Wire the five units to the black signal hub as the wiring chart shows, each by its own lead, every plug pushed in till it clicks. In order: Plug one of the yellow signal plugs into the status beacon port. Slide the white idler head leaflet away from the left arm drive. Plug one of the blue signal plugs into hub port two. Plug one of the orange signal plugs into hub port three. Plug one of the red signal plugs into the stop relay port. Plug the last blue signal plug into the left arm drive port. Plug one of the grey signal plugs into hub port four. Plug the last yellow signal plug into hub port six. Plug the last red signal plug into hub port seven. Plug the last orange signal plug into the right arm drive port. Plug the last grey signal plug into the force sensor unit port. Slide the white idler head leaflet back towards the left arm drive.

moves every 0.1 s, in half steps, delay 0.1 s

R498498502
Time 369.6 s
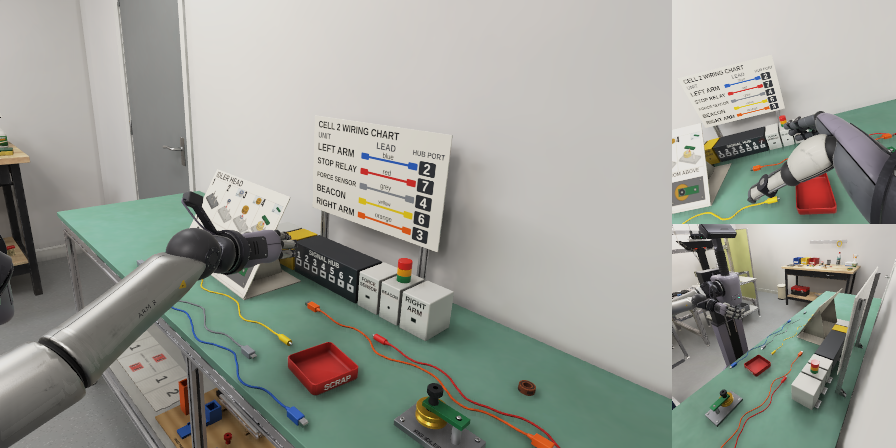C519 R471575429483543589597491524081t513490603i518589604m503590605r489590602e417580323

R498494502
R498480502e500482500
R498462502e500464500
R498450502e500452500
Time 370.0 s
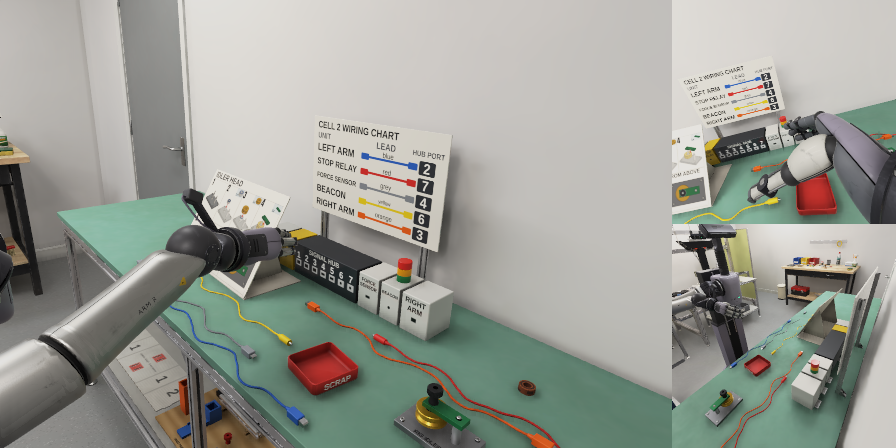C519 R471573429483543589597491524081t513490603i518589604m503590605r489590602e418580323

R498452502e498452500
R498464502e498460498
hold
hold
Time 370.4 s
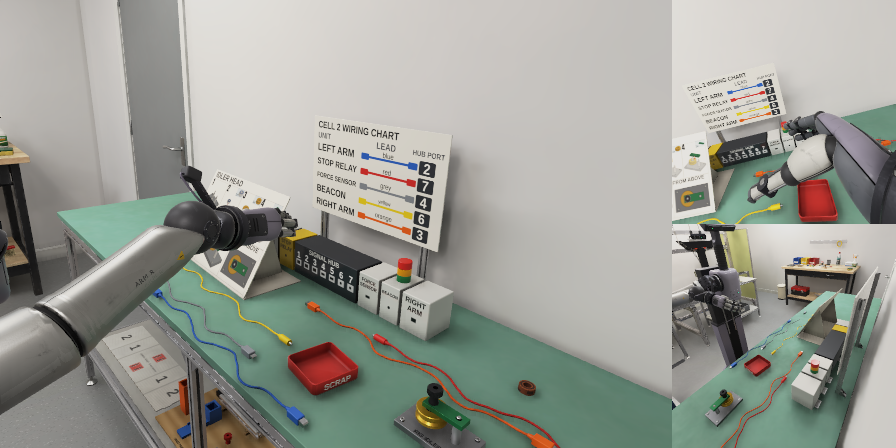C519 R470565429483543589597491524081t513490603i518589604m503590605r489590602e417570323

hold
hold
B502501505
B505503515
R499498504 B509506528
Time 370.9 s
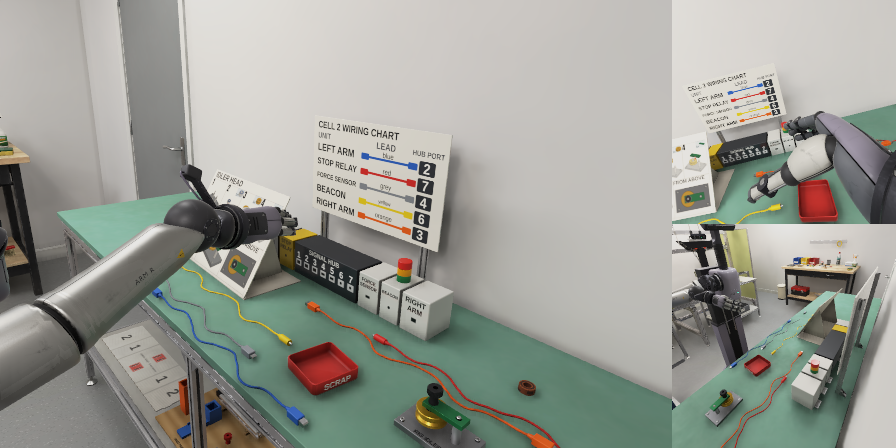C519 R470565430482543589597491524081t513490603i518589604m503590605r489590602e418570324

B512509540
B516512551
B519515560
B521516568
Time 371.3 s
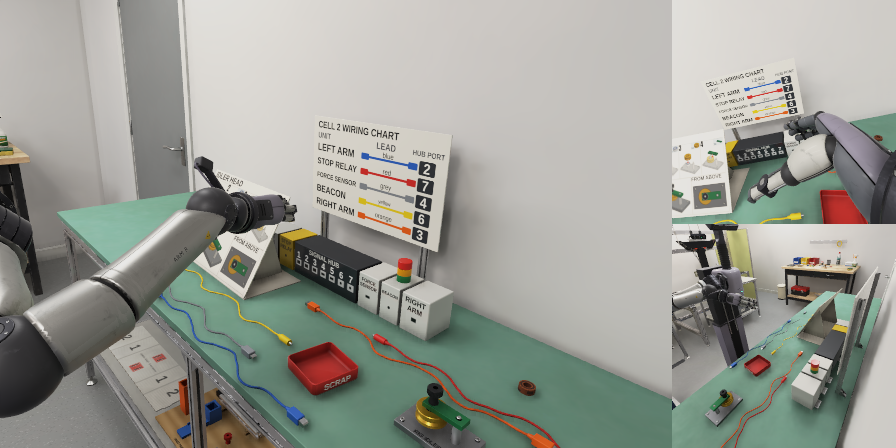C519 R467565454471543586593491537081t513490603i518589604m503590605r489590602e431570346

B523518573
B524518577
B524519578
B523519577
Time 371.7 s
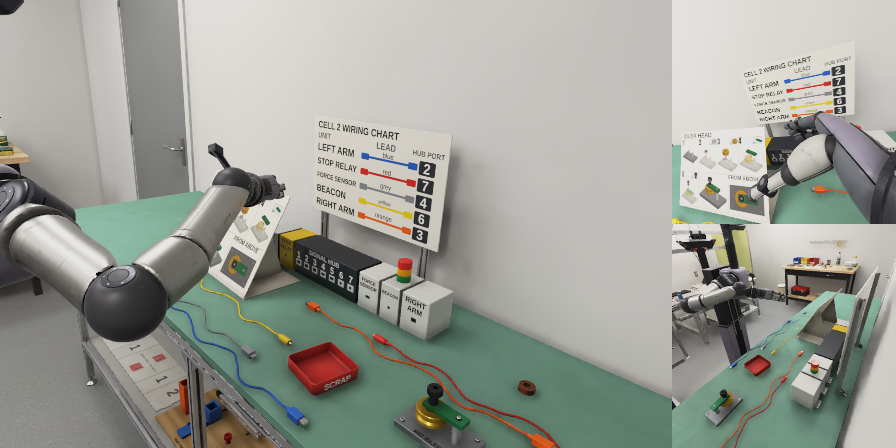C519 R455565493452543577582491556081t513490603i518589604m503590605r489590602e444570380

B522518574
B521516568
B519514561
B516512552
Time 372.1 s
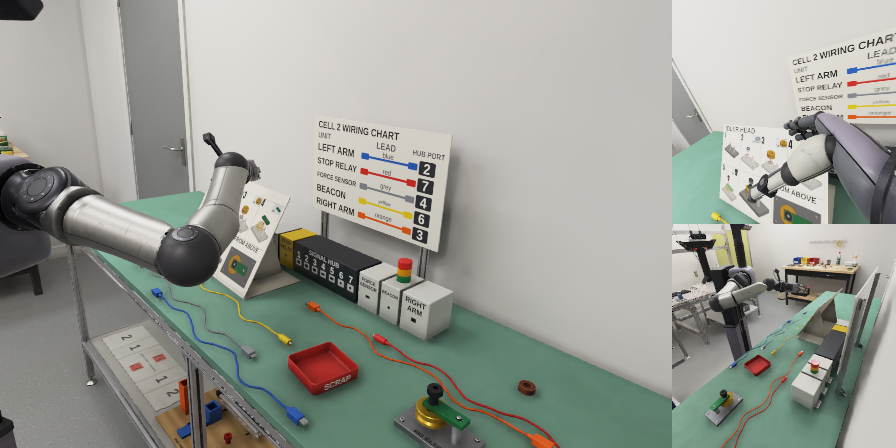C519 R437565524439543566570491571081t513490603i518589604m503590605r489590602e447570406

B513509541
B509507529
B505504516
hold
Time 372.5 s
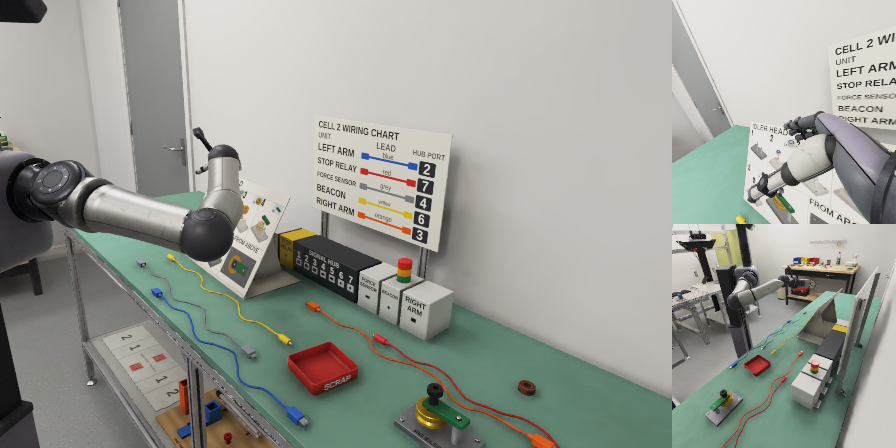C519 R422565543430543558560491579081t513490603i518589604m503590605r489590602e447570428

hold
hold
hold
hold
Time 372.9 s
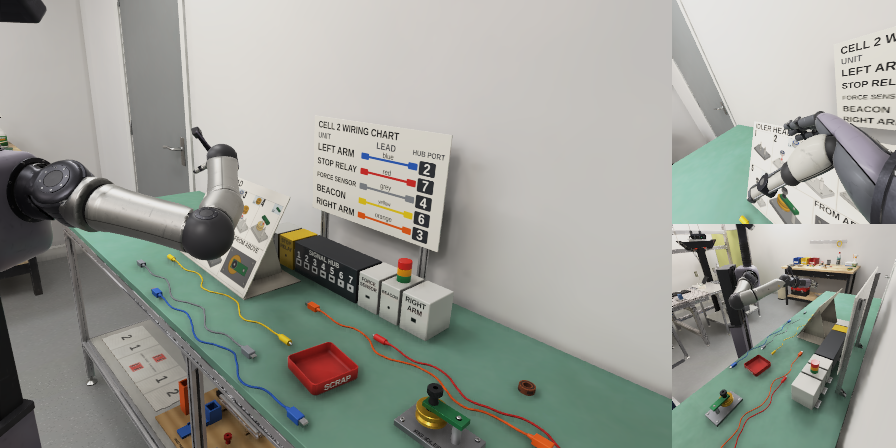C519 R422565543430543558560491579081t513490603i518589604m503590605r489590602e447570428

R489506508497502494500t500503501i500497501m500497500r500497500
R482514512494502491500t500511501i500489501m500488500r500488500
R468528522488504482500t500512501i500488501m500488500r500488500
R455540533485506474500t500512500i500489500m500488500r500489500
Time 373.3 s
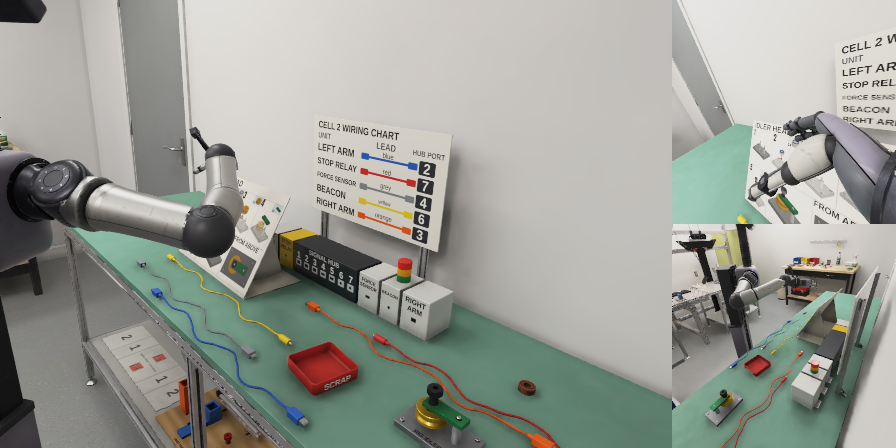C519 R420567544432546557560490579073t513496605i518581606m503582605r490582602e448568430

R445550541482510469500t500510500i500490500m500488500r500488500
R439556544479512465500t500512500i500489500m500488500r500488500
R437556546479512463500t500512500i500489500m500488500r500488500
R437556546479512463500t500511500i500489500m500489500r500490500
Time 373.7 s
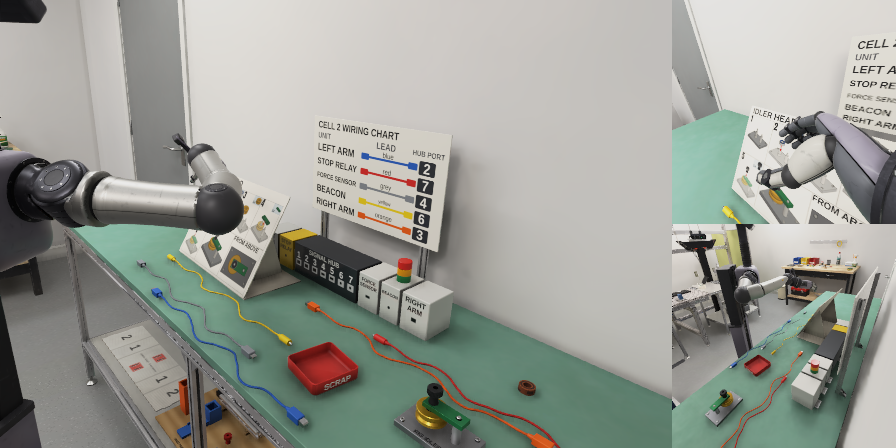C519 R411577551446565554563488577045t513510605i518568606m503568605r490568602e451557443

R437556546481512463500t500508500i500495500m500495500r500495500
R437558546481512463500t500503500i500496500m500496500r500496500
R436558547481512463500t500500499i500498500m500499500
R436560547481512463500t500504499i500495499m500497499
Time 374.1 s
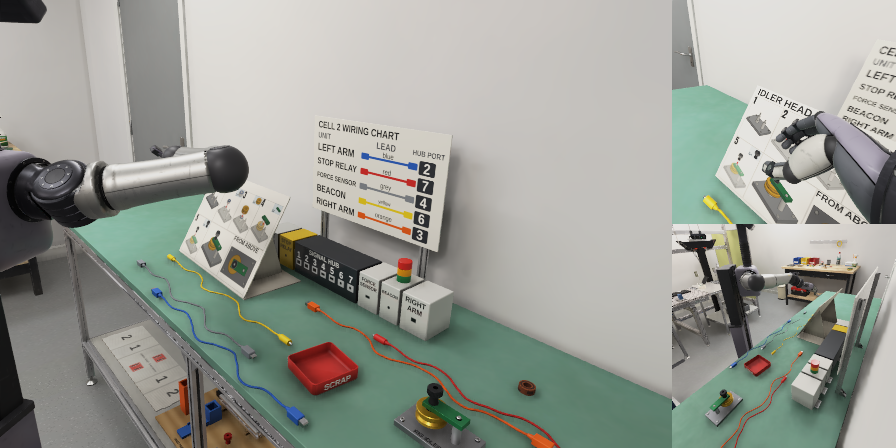C519 R403586558464579549565484575029t513519605i518561606m503560605r490561602e448546459

R436560547483514463500t500501500i500499500m500499500
R436562547483514463500
R437568542480512469500
R442576537475512476500
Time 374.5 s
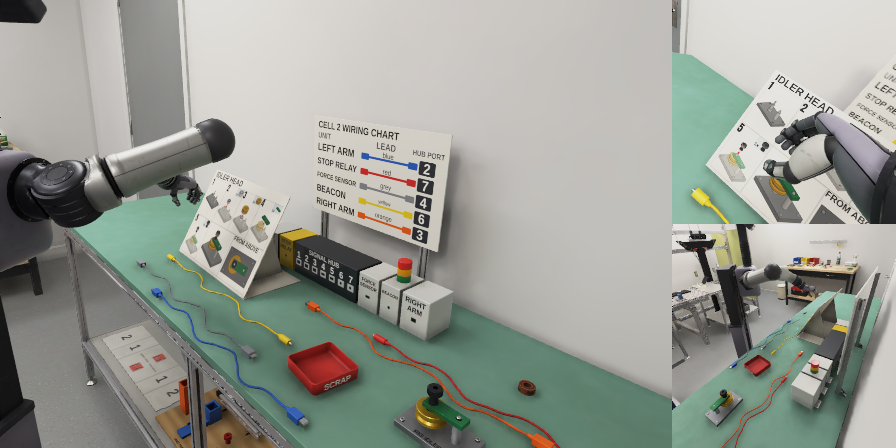C519 R391599567489591540566476571026t513520604i518558606m503558605r490559602e432537490

R448588528471512489500e423532588
R455598523467514500500
R463602517467514508500
R466596515470514512500
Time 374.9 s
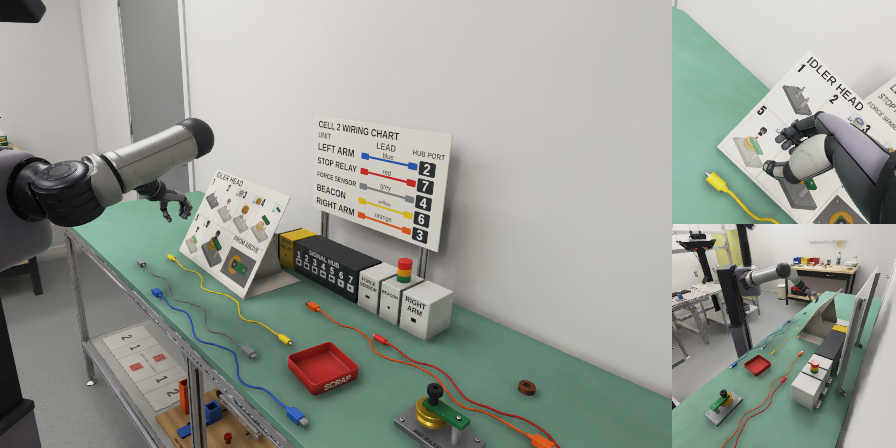C519 R383615572498597523571485569027t513519605i518559606m503559605r490559602e419544504

R475576509476510511500
R483550505483508507500
R490524502
hold
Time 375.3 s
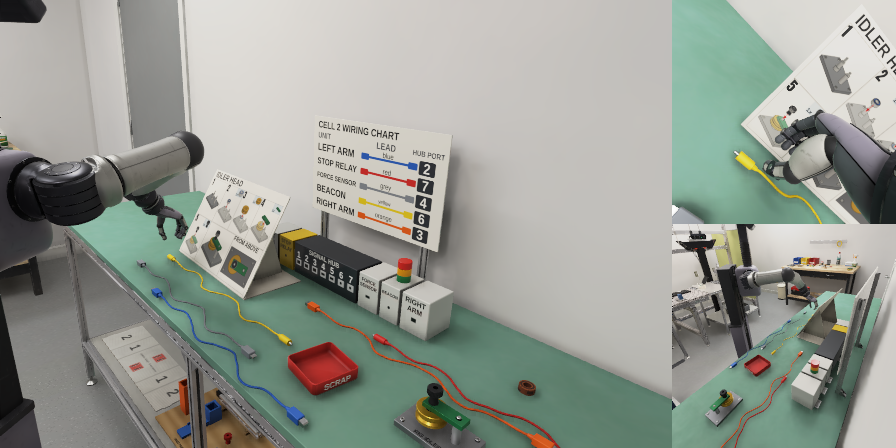C519 R379628574493599509575499566027t512519605i518559606m503559605r490559602e413550508

R498500498
hold
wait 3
R498496498
hold
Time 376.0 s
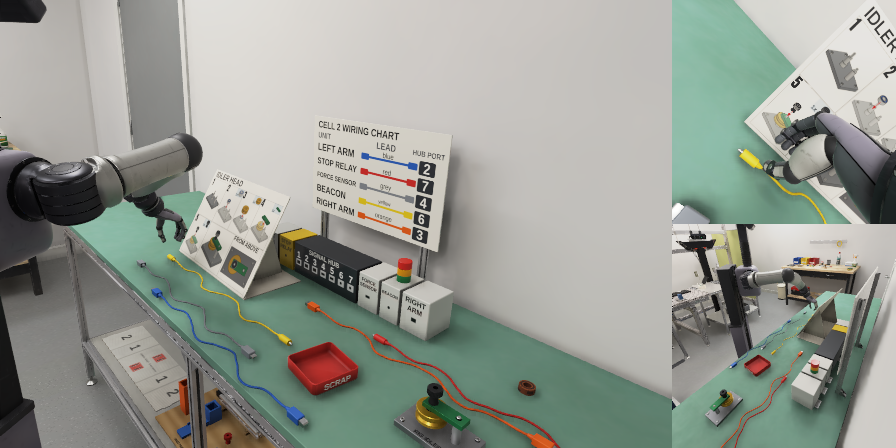C519 R379629574493599509576500565027t512519605i518559606m503559605r490559602e413550509

hold
hold
R498512498500498500500
R496526501e497520505
R494544501498496500500e493532507
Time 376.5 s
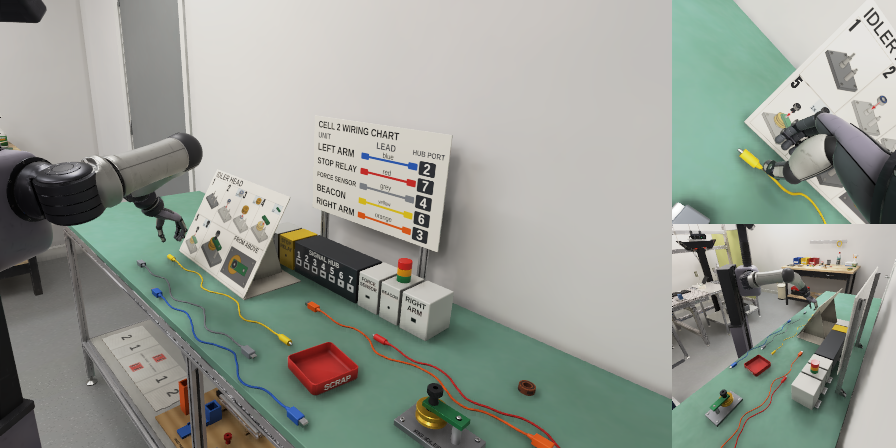C519 R379630574493599509575500566027t512519605i518559606m503559605r490559602e413551509

R492554501498496500500
R494554501500496500500
R496546501
R496534499
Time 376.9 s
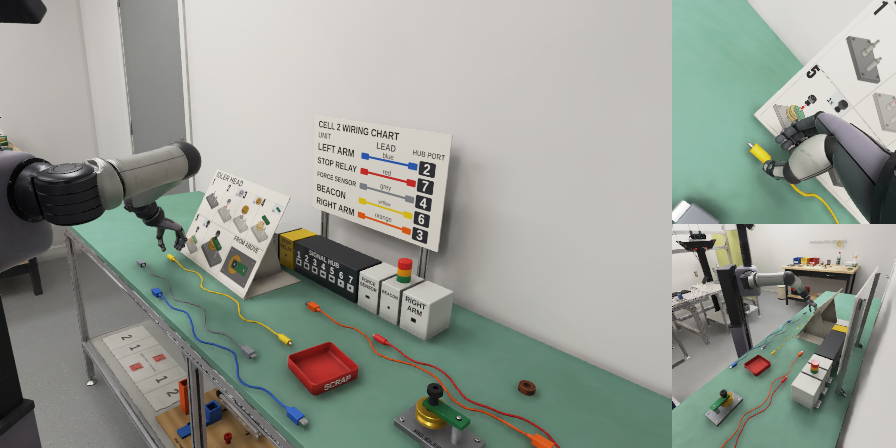C519 R378638574492599508574501567027t512519605i518559606m503559605r490559602e411556510

R498520498
R498510498
hold
hold
